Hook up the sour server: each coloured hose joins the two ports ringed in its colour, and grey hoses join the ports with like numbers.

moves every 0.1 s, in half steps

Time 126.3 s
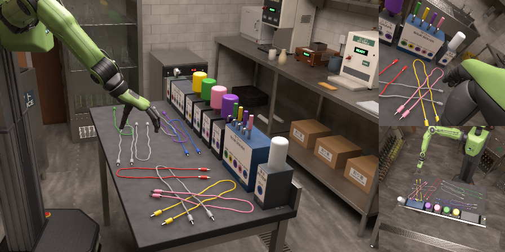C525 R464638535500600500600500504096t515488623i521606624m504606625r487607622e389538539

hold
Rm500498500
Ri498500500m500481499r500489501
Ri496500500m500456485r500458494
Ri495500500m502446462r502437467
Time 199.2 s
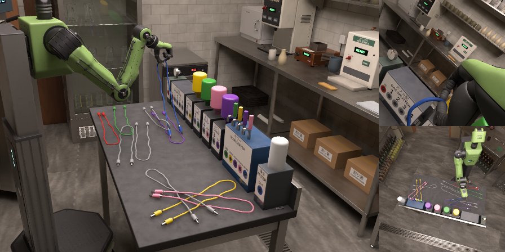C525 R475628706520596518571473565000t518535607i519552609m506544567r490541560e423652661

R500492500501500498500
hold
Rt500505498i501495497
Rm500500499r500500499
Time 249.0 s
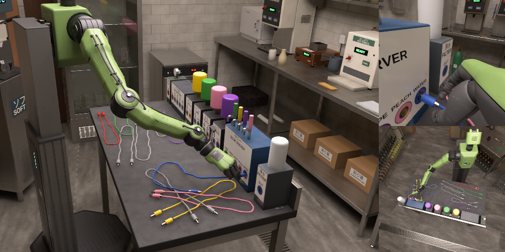C525 R552695554550585517555484418010t515529625i515565626m507544573r490540566e447629564

Rt500506500i500494500
Rt500505500i501494500
Rt500505500i501494500
Rt500505500i501494500
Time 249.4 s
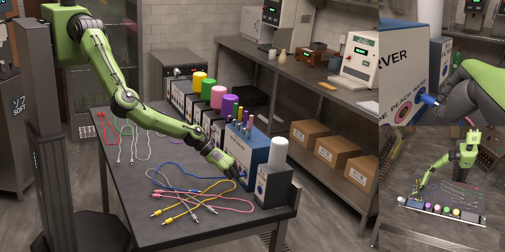C525 R552695554550585516555484418001t515535625i516557626m507544574r490540566e447629564

Rt501506499i501493499
Rt501509497i501491497
Rt502520493i503481492m500500497r500501498
Rt503529488i505472487r500500497
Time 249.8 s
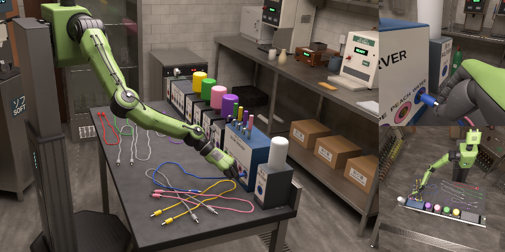C525 R552695554550585516554484418000t514537625i516556626m507544573r490540566e447629564

Rt504530487i506470486m500500497r500500497
R502500501t504531486i506469484m500500497r500500497
R503500502t505533484i507467482m500500497r500500497
Rm500500497r500500497
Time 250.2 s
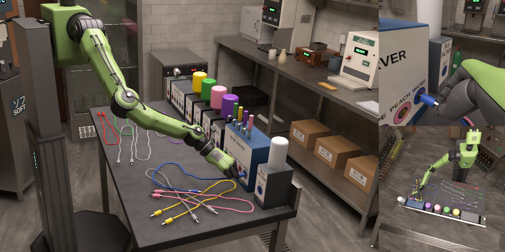C525 R552695554550585516554484418000t514537625i516555626m507544569r490540561e447629565

R507498504m500500497r500501497
R512496508m500500497r500501497
R517494511m500500497r500501497
R523494515m500500497r500501498
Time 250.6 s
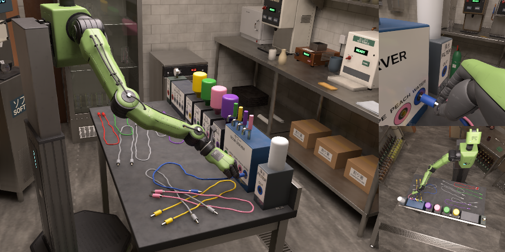C525 R553695554550585515554484417000t514537625i516555626m507544565r490541557e448629566

R527494520m500501498
R530492520m500501498r500501499
R533490519499496497500r500501499
hold
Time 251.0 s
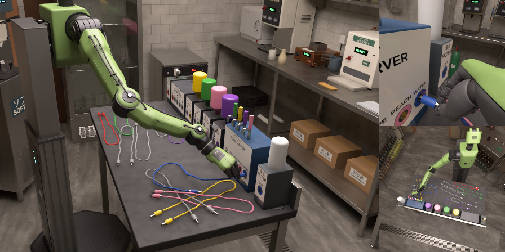C525 R554695553549586514553483417000t512537625i516555626m507545563r490543556e449630567

R529492522
hold
hold
R528492526
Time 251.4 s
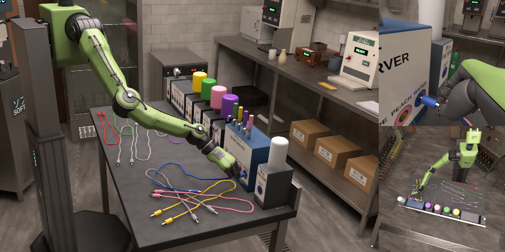C525 R554695553549586514553483417000t512537625i516555626m507545563r490543556e450630568

R529492529
hold
R524498521
R523496520
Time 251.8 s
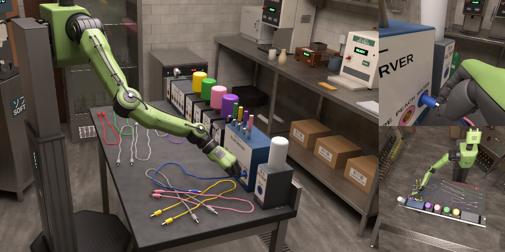C525 R554694555549586514553483417000t512537625i516555626m507545563r490543556e450630568

hold
R524496521502496497500
R524496518
hold
R522496517t507533485i507468483
R517500514t506523490i505478489m500500502r500499502
